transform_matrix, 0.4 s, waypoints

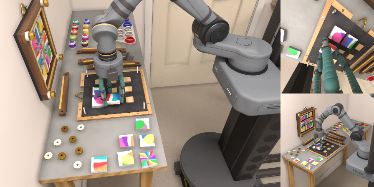R 573 -4 44, 0 0 -100, 95 -32 0, 59. Camera 544 667 700, -9 -72 -69, -99 12 0
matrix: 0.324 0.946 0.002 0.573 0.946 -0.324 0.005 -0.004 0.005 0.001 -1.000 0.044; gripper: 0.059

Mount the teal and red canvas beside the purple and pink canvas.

matrix: 0.244 0.970 0.001 0.570 0.970 -0.244 -0.002 -0.012 -0.002 0.001 -1.000 0.038; gripper: 0.049
